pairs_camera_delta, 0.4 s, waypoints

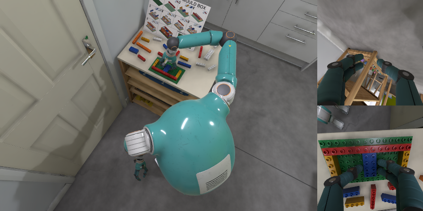R 59 -258 1242, -9 36 93, -86 -49 11, 33, tips 0 -25 144, 12 25 146, -12 25 146. L -137 576 1486, 4 95 31, 78 -22 59, 30, tips 0 24 146, 12 -23 147, -12 -23 147. Base. Camera 1828, 2 -40 -91

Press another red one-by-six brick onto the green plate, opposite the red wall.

R: position x=+25 y=-49 z=-5 rotation rx=-1.2 ry=+2.5 rz=+1.4 grip=+1 thumb thumb_x=+0 thumb_y=+0 thumb_z=+1 index index_x=+0 index_y=+0 index_z=+0 middle middle_x=+0 middle_y=+0 middle_z=+0 | L: position x=+1 y=+0 z=+0 grip=-1 thumb thumb_x=+0 thumb_y=+0 thumb_z=-1 index index_x=+0 index_y=+0 index_z=+0 middle middle_x=+0 middle_y=+0 middle_z=+0 | base forward=+0 left=+0 turn_left=+0.0
